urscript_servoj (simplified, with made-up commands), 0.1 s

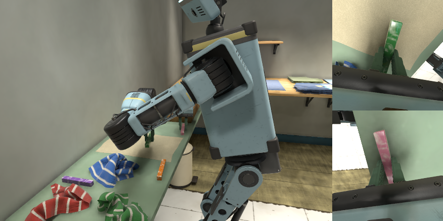R joints 45 59 -70 140 47 -90 -23, 237 -227 19, 0 1 -100, 99 15 1, 18. L joints 73 23 -81 116 62 -99 9, 336 50 69, -1 0 -100, -98 -18 1, 18. Torso joints 485. Base. Camera -40 988 548, 28 -90 -32, -96 -28 -3
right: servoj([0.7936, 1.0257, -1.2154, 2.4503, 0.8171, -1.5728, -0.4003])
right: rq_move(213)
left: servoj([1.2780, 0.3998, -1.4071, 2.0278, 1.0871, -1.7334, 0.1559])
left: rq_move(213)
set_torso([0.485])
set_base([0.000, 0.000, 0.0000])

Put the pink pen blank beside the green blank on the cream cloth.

right: rq_move(255)
left: servoj([1.3036, 0.2817, -1.4398, 1.8912, 1.0826, -1.7048, 0.0046])
left: rq_move(255)
set_base([0.000, 0.000, -0.0001])
